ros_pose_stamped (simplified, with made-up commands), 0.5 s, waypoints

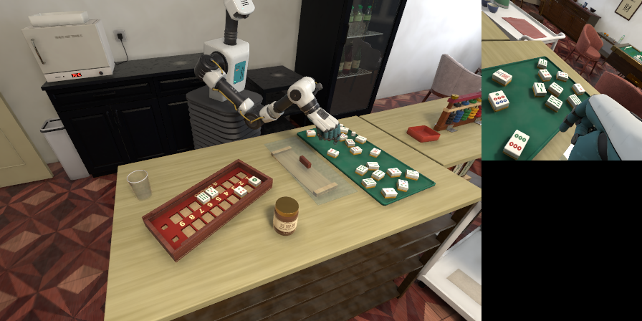R 687 -149 105, 11 18 -98, 99 -9 10, 28, tips 15 17 125, 15 77 126, 6 43 74, -10 40 66, -22 39 60. Base. Camera 951 -983 611, -53 61 -60, 77 64 -3
pose: {position: {x: 0.6867, y: -0.1487, z: 0.1052}, orientation: {x: -0.731, y: -0.673, z: -0.105, w: 0.030}}
gripper: {position: 0.0282}
thumb: {thumb_x: 0.0150, thumb_y: 0.0168, thumb_z: 0.1248}
index: {index_x: 0.0145, index_y: 0.0768, index_z: 0.1258}
middle: {middle_x: 0.0061, middle_y: 0.0433, middle_z: 0.0740}
ring: {ring_x: -0.0099, ring_y: 0.0400, ring_z: 0.0661}
little: {little_x: -0.0215, little_y: 0.0391, little_z: 0.0598}
base: {forward: 0.0000, left: 0.0000, turn_left: 0.000}

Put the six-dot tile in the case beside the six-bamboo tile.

pose: {position: {x: 0.7053, y: -0.0974, z: 0.0498}, orientation: {x: -0.734, y: -0.670, z: -0.104, w: 0.031}}
gripper: {position: 0.0278}
thumb: {thumb_x: 0.0150, thumb_y: 0.0170, thumb_z: 0.1248}
index: {index_x: 0.0144, index_y: 0.0765, index_z: 0.1258}
middle: {middle_x: 0.0057, middle_y: 0.0437, middle_z: 0.0736}
ring: {ring_x: -0.0099, ring_y: 0.0400, ring_z: 0.0662}
little: {little_x: -0.0212, little_y: 0.0392, little_z: 0.0592}
base: {forward: 0.0001, left: 0.0001, turn_left: 0.000}
